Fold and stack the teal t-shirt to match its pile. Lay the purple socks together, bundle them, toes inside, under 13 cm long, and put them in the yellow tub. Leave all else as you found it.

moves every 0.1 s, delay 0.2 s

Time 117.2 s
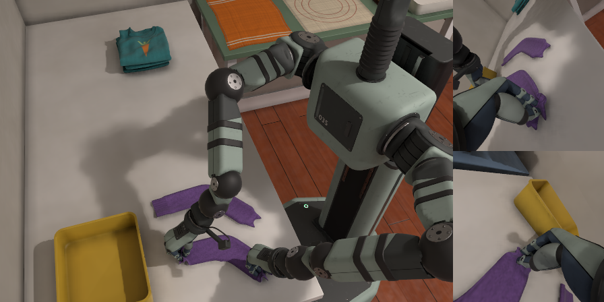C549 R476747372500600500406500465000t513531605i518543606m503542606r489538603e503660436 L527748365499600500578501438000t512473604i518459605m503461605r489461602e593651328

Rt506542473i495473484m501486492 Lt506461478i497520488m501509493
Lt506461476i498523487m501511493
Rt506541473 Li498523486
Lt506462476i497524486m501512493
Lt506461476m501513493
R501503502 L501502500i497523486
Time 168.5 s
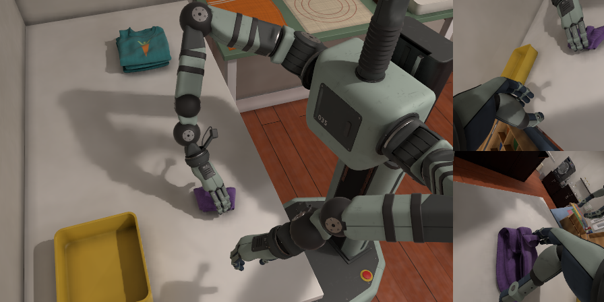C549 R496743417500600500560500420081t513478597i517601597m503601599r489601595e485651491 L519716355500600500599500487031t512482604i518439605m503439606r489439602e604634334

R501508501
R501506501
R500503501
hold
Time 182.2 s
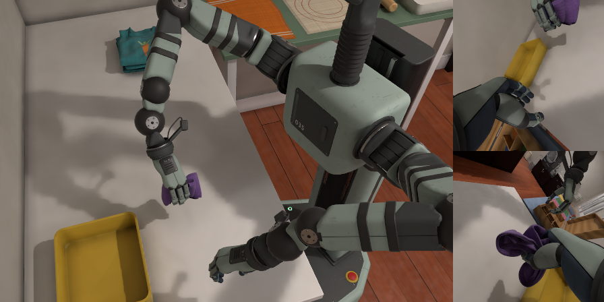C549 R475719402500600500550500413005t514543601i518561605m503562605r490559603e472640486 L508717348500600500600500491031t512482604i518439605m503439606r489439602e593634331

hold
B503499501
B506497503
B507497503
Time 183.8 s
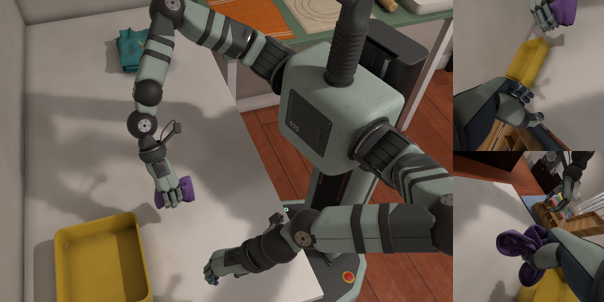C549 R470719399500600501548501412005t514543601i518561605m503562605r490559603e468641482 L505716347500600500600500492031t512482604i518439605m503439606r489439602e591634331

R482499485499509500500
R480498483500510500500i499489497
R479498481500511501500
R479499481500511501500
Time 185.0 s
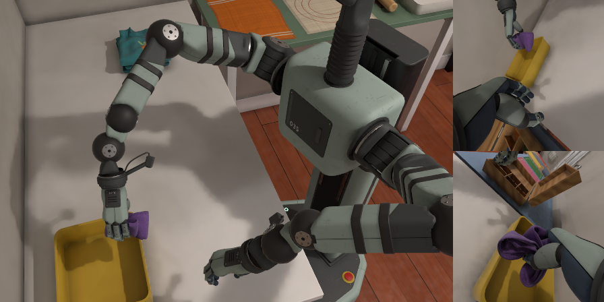C549 R445719375500600500506500400005t512543601i518560605m503562605r490559603e468646462 L505716347500600500600500492031t512482604i518439605m503439606r489439602e591634331

R484506483500509501500
R487505486500508501500
R489504489499507501500
R492503492499505501500
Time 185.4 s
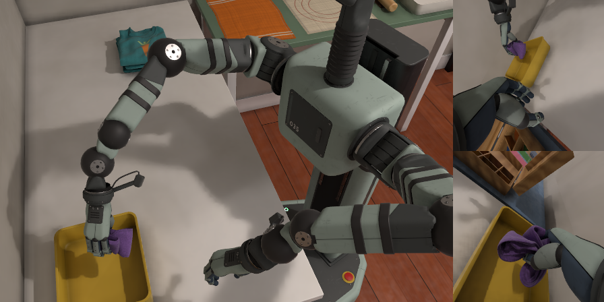C549 R435722365500600500489501401005t512543601i518560605m503562605r490559603e471653449 L505716346500600500600500492031t512482604i518439605m503439606r489439602e591634331

R495502495500503500500
R497500497500502500500
hold
hold
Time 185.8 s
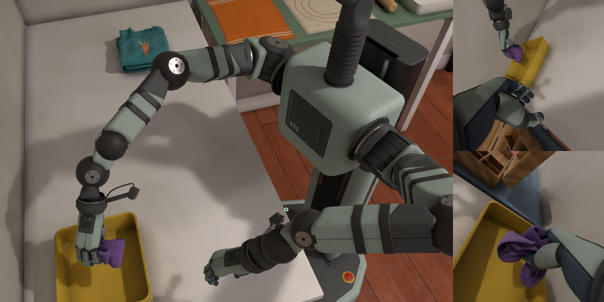C549 R432723362500600500483500402005t512543601i518560605m503562605r490559603e472656445 L505716347500600500600500492031t512482604i518439605m503439606r489439602e591634331

hold
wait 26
R501501501
R501503501
R501506502
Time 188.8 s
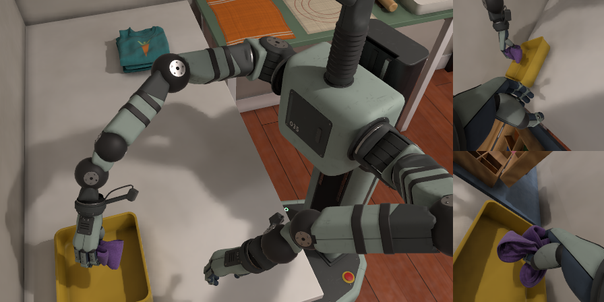C549 R432723361500600500482500402005t512543601i518560605m503562605r490559603e472656444 L505716347500600500600500492031t512482604i518439605m503439606r489439602e591634331

R501509502
R500513502
R500515501
R500517501
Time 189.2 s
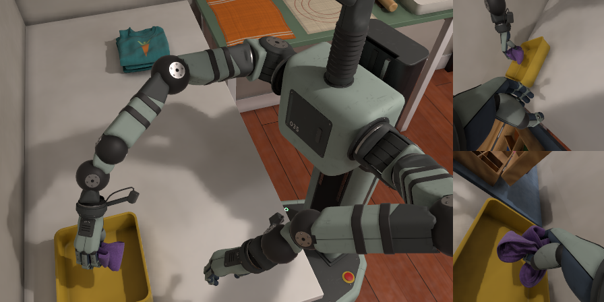C549 R432726361500600500482500402005t512543601i518560605m503562605r490559603e472658444 L505716347500600500600500492031t512482604i518439605m503439606r489439602e591634331

R500518501
R501519502
R501519502
R500518501
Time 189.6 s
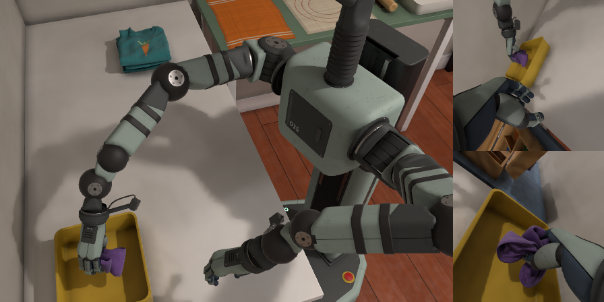C549 R431735361500600500482500402005t512543601i518560605m503562605r490559603e471664443 L505716346500600500600500492031t512482604i518439605m503439606r489439602e591634331

R500516501
R500513501
R501510502
R501506502
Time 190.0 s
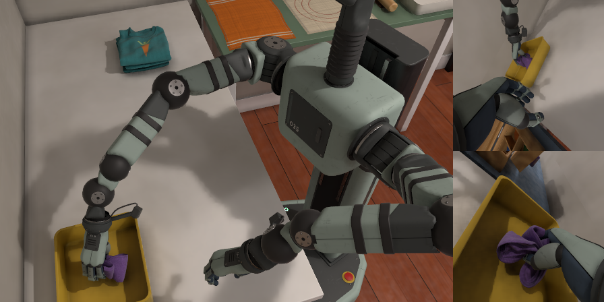C549 R431742361500600500482500402005t512543601i518560605m503562605r490559603e471668441 L505716347500600500600500492031t512482604i518439605m503439606r489439602e591634331

R501504502
hold
hold
hold
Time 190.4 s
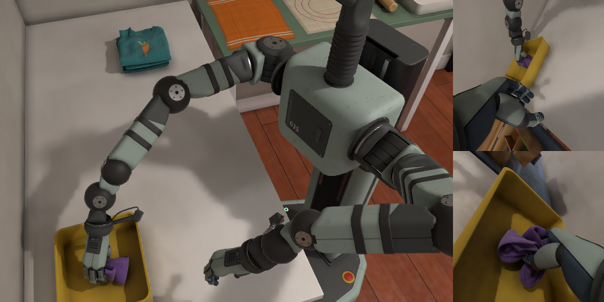C549 R431745361500600500482500402005t511543601i518560605m503562605r490559603e472670441 L505716347500600500600500492031t512482604i518439605m503439606r489439602e591634331

hold
Rt502500500i499496500m500502500r500504501
Rt501473507i500512503m500515502r500517502
Rt501451504i500525501m500524501r500526500
Rt501451500i500527498m500523500r500517499
Rt501470496r500515497
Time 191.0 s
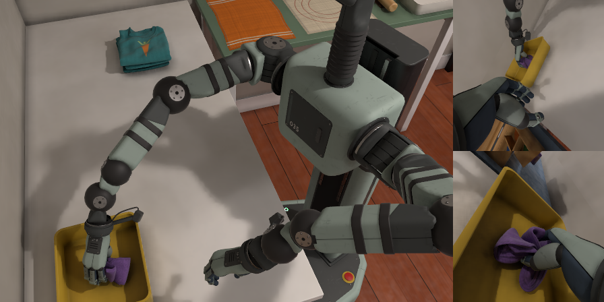C549 R431745361500600500482500402042t512519607i518573608m503576607r489576605e472671441 L505716347500600500600500492031t512482604i518439605m503439606r489439602e591634331

Rt500487497m500506499r500508498
hold
hold
hold
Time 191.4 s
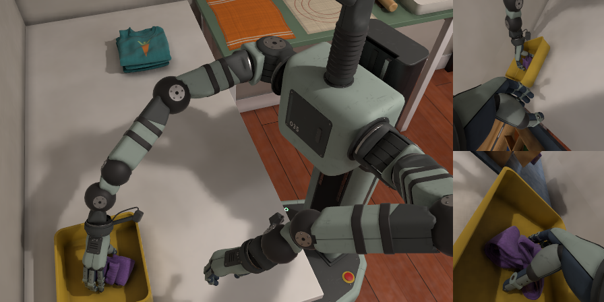C549 R431745361500600500482500402081t513489603i518589604m503590605r489590602e472671441 L505716347500600500600500492031t512482604i518439605m503439606r489439602e591634331

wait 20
R501496501
R501493501
R501490502
R501486502
R501480502
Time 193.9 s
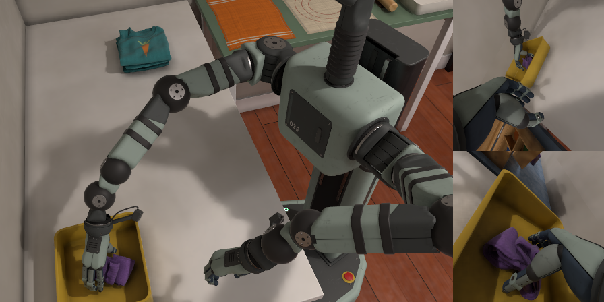C549 R431743361500600500482500402081t513489603i518589604m503590605r489590602e471669441 L505716346500600500600500492031t512482604i518439605m503439606r489439602e591634331

R501476502e500490502
R501474502e500491502
R501472503
R502471506
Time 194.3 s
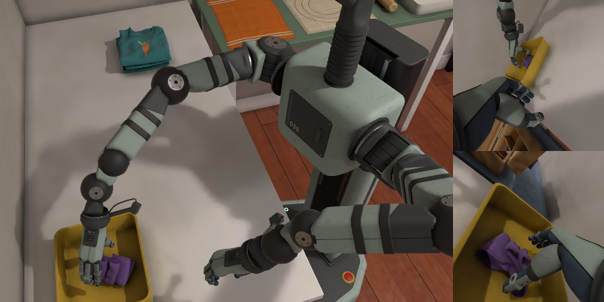C549 R431735361500600500482500402081t513489603i518589604m503590605r489590602e471665443 L505716347500600500600500492031t512482604i518439605m503439606r489439602e591634331

R503472509
R503476511500501500500
R504480513500502500500
R504483515500503500500
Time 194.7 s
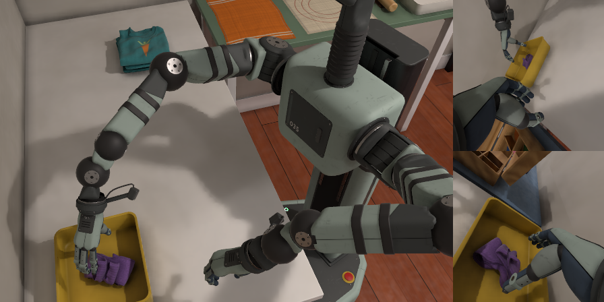C549 R432723364500600500482500402081t513489603i518589604m503590605r489590602e471657446 L505716347500600500600500492031t512482604i518439605m503439606r489439602e591634331

R504485517500503500500
R505487519500503499500
R506488521500504499500
R507490522500504500500
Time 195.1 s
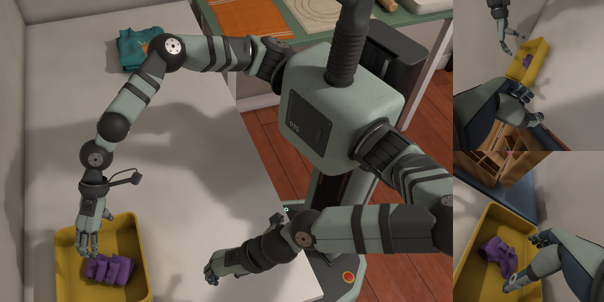C549 R433716370500600500477500403081t513489603i518589604m503590605r489590602e470649454 L505716347500600500600500492031t512482604i518439605m503439606r489439602e591634331

R507492522500504500500
R506495520500503500500
R505497517500502500500
R503499512
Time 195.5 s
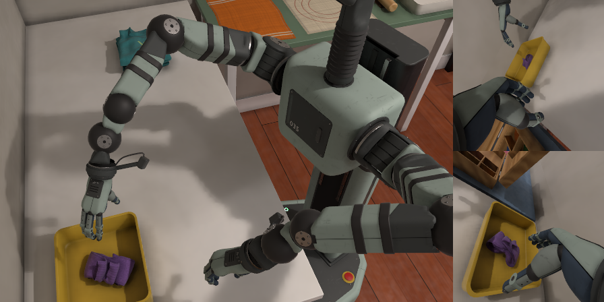C549 R436712379500600500472500404081t513489603i518589604m503590605r489590602e469644464 L505716347500600500600500492031t512482604i518439605m503439606r489439602e591634331

R502500507
R501499504
R501499502500501500500
hold
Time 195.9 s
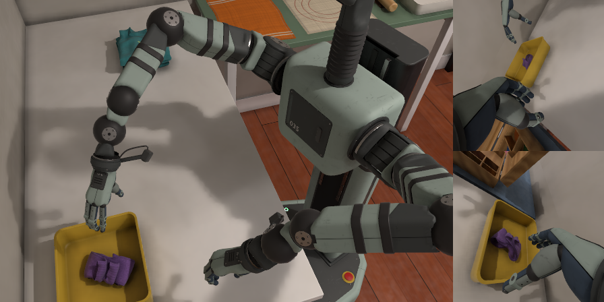C549 R437712383500600500470500405081t513489603i518589604m503590605r489590602e468642470 L505716347500600500600500492031t512482604i518439605m503439606r489439602e591634331

hold
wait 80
B500500499
B500500489
B501499472
